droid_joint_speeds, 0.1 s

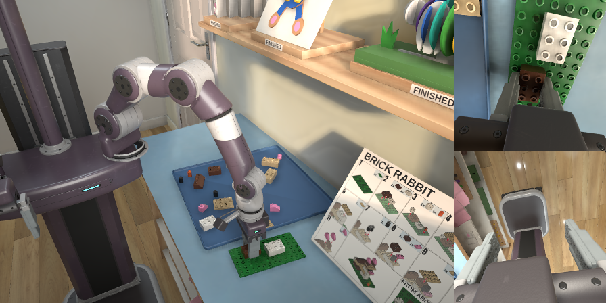R joints -18 1 12 121 0 46 18, 336 -98 259, 0 0 -100, 0 -100 0, 94. L joints 35 39 33 83 0 25 49, 395 422 25, 0 0 -100, 99 -12 0, 30. Torso joints 678. Base. Camera 974 114 742, -78 34 -52, 43 90 -5

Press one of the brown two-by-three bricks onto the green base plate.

[0.00, 0.01, 0.00, 0.00, 0.00, -0.01, 0.00, 0.00, 0.02, -0.01, 0.01, 0.01, 0.04, -0.04, -0.06, 0.55, 0.002, 0.000, 0.000, 0.00]
